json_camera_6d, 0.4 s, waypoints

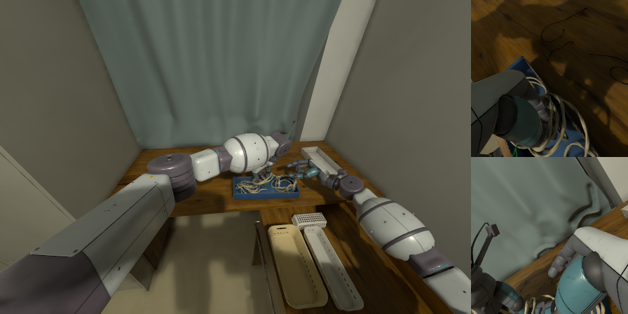R 282 67 795, -94 13 32, 17 -64 75, 29, tips 21 24 153, 22 92 155, 9 54 93. L 165 124 851, 38 75 54, 92 -23 -32, 0, tips 22 -54 153, 30 -66 156, 6 -58 152. Base. Head 0 36. Camera 750, 0 -81 -58
{"right": {"position": [0.282, 0.067, 0.795], "rotation": [-0.304, -0.759, -0.576, 0.171, -0.638, 0.751], "gripper": 0.029, "thumb": [0.021, 0.024, 0.153], "index": [0.022, 0.092, 0.155], "middle": [0.009, 0.054, 0.093]}, "left": {"position": [0.165, 0.124, 0.851], "rotation": [0.113, -0.620, 0.776, 0.918, -0.234, -0.321], "gripper": 0.000, "thumb": [0.022, -0.054, 0.153], "index": [0.030, -0.066, 0.156], "middle": [0.006, -0.058, 0.152]}, "base": [0.000, 0.000, 0.000], "head": [0.002, 0.621]}

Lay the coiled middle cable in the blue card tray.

{"right": {"position": [0.282, 0.067, 0.795], "rotation": [-0.304, -0.759, -0.576, 0.171, -0.638, 0.751], "gripper": 0.028, "thumb": [0.021, 0.024, 0.153], "index": [0.021, 0.092, 0.155], "middle": [0.009, 0.053, 0.092]}, "left": {"position": [0.165, 0.125, 0.851], "rotation": [0.118, -0.610, 0.784, 0.955, -0.148, -0.259], "gripper": 0.000, "thumb": [0.024, -0.082, 0.141], "index": [0.029, -0.045, 0.147], "middle": [0.007, -0.054, 0.150]}, "base": [0.000, 0.000, 0.000], "head": [0.002, 0.620]}
